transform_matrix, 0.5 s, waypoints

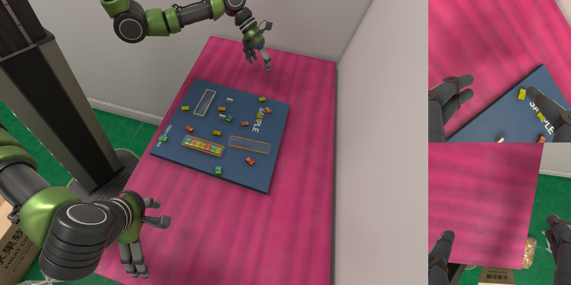R 646 -95 149, 15 7 -99, 58 -81 3, 126, tips 0 -75 146, 12 74 147, -12 74 147. L 473 607 129, 27 26 -93, 92 -34 18, 74, tips 0 47 145, 12 -45 146, -12 -45 146. Base. Camera 833 -123 716, -35 46 -82, 76 65 4
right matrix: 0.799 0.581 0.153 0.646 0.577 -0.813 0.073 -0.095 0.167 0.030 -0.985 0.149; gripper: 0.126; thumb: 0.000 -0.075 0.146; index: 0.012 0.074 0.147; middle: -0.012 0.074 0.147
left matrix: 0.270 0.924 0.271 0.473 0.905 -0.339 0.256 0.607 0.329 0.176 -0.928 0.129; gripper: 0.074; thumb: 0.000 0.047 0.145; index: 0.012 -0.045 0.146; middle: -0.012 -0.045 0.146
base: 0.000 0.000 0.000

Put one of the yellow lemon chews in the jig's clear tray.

right matrix: 0.799 0.581 0.155 0.646 0.577 -0.813 0.074 -0.095 0.169 0.030 -0.985 0.149
left matrix: 0.288 0.893 0.345 0.490 0.861 -0.399 0.315 0.593 0.419 0.206 -0.884 0.111; gripper: 0.031; thumb: 0.000 0.024 0.129; index: 0.012 -0.023 0.130; middle: -0.012 -0.023 0.130
